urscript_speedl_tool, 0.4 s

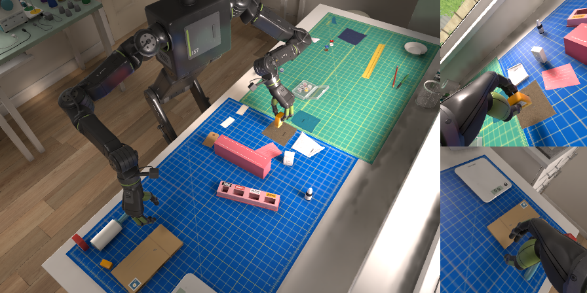R -263 971 537, 34 91 24, -28 34 -90, 36, tips 15 21 125, 24 73 125, 6 72 125, -10 40 66, -21 39 59. L 199 1009 980, -1 100 0, -77 0 64, 16, tips 15 -30 124, 24 -61 125, 6 -61 125, -10 -43 56, -22 -41 51. Base. Camera 1102, -4 77 63, 100 5 0

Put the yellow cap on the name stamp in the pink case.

speedl(in_tool([-0.111, 0.203, -0.072, -0.41, -0.28, 0.05]), a=5) # right
rq_move(159) # right
set_thumb([0.000, 0.000, 0.000]) # right
set_index([0.000, 0.000, 0.000]) # right
set_middle([0.000, 0.000, 0.000]) # right
set_ring([0.000, 0.000, 0.000]) # right
set_little([0.000, 0.000, 0.000]) # right
speedl(in_tool([0.000, 0.000, 0.000, 0.00, 0.00, 0.00]), a=5) # left
rq_move(253) # left
set_thumb([0.000, 0.000, 0.000]) # left
set_index([0.000, 0.000, 0.000]) # left
set_middle([0.000, 0.000, 0.000]) # left
set_ring([0.000, 0.000, 0.000]) # left
set_little([0.000, 0.000, 0.000]) # left
set_base([0.000, 0.000, 0.000])
